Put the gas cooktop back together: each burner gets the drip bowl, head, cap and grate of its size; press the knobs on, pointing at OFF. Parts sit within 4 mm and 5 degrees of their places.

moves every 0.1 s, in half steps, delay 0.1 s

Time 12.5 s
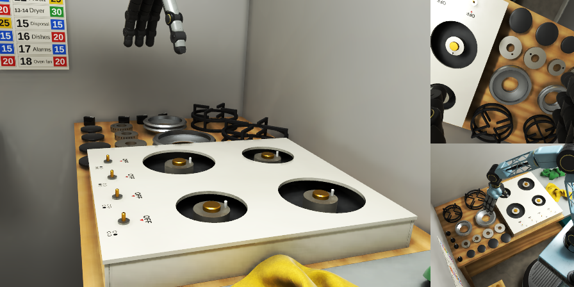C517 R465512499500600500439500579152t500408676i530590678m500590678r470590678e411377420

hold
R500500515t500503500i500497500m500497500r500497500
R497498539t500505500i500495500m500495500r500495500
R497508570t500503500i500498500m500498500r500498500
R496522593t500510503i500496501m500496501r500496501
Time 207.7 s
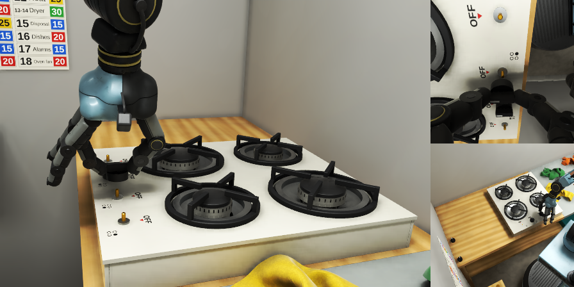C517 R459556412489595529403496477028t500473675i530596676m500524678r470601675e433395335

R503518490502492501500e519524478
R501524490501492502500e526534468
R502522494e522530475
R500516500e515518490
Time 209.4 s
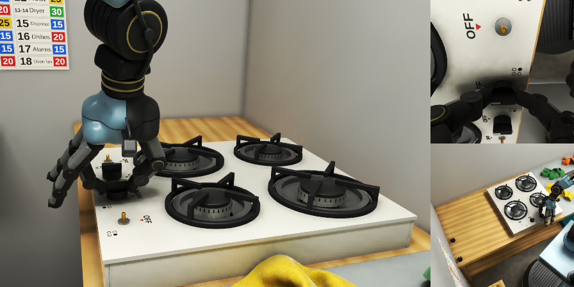C517 R459565411487595530404496473028t500474674i530596676m500526677r470601675e441403331

hold
R498510501
R498502499
R498496499
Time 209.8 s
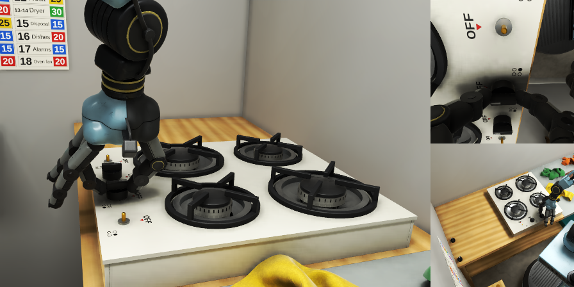C517 R459565410487595530404496473028t500474674i530596676m500526677r470601675e441403331

R500492500
hold
hold
Rt500528489i500499500m500456478r500506497
Rt500510497m500483495r500502499
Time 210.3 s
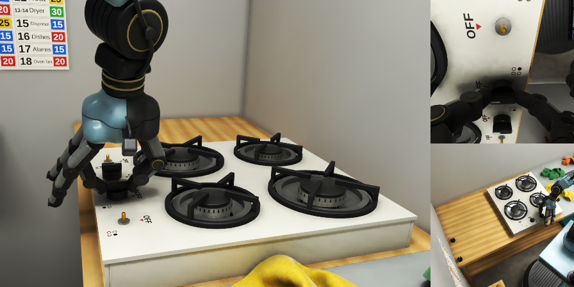C517 R459564410487595530404496473029t500474674i530596676m500526678r470601674e440403331

Rt500499500i500501500m500499500r500499501
Ri500501500m500500499
Rt500500499m500500499
Rt500500499m500499499
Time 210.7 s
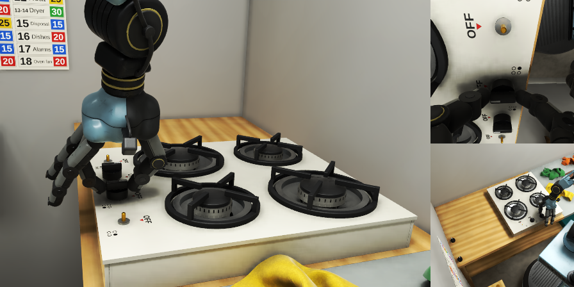C517 R459564410487595530404496473034t500472675i530596676m500528678r470602674e440402331

Rt500497500i500507497m500502500r500505497
Rt500493501i500514492m500505500r500511493
Rt500493501i500519488m500505500r500511493
Rt500496501i500517488m500503500r500514490
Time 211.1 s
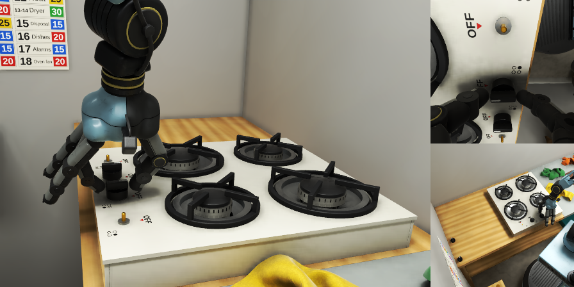C517 R459564410488595530404496473043t500466675i530609669m500533678r470610669e440402331

R498498499i500513490r500508493
R498490499i500509493
R500478500r500505496
R500466500i500503497
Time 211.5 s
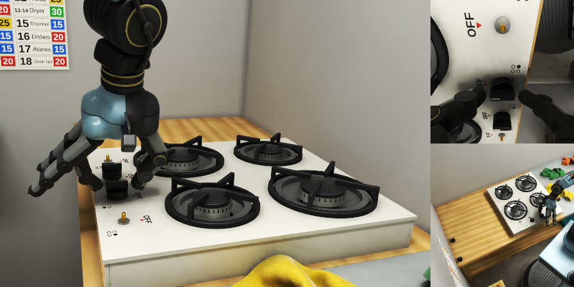C517 R459561410488595530404496473045t500465676i530623658m500533678r470614666e438401330

R500462500
R498474501i500501499r500505496
Rr500505496
Rr500505496
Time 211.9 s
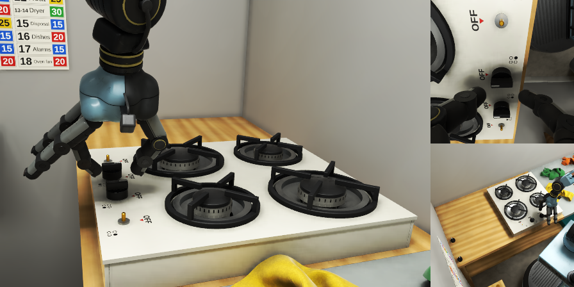C517 R459556410488595529404496473045t500465676i530625657m500533678r470621660e433399328

R502500501
R501496502
R498484522
R497474547
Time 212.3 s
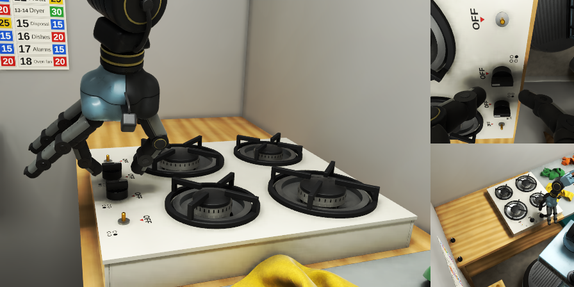C517 R459555412488595530404496473045t500465676i530625657m500533678r470624657e432399329

R494472577498498499500
R494480600e538486569
R492488614498498499500e556502566
R491492618e567520557
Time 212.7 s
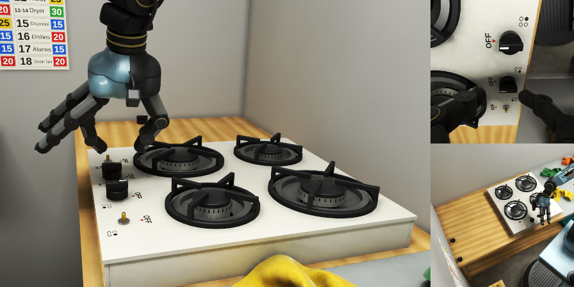C517 R457550431488595528404496472045t500465676i530625657m500533678r470625657e439396342

R492496616501498498500e574532553
R491498618501498498500e576538555
R493500612499498498500e565528571
R493502604e548514587
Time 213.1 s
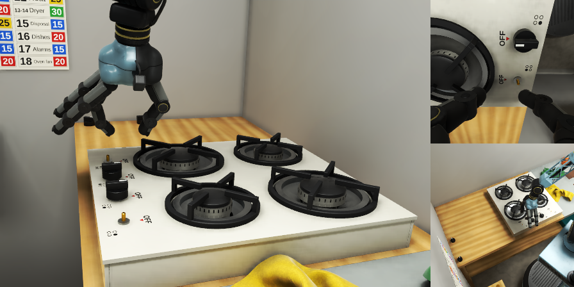C517 R455550454488596527404496471045t500465676i530625657m500533678r470625657e454402355

R492502602498498499500
R492504602
R494504602
R493506604499498498500
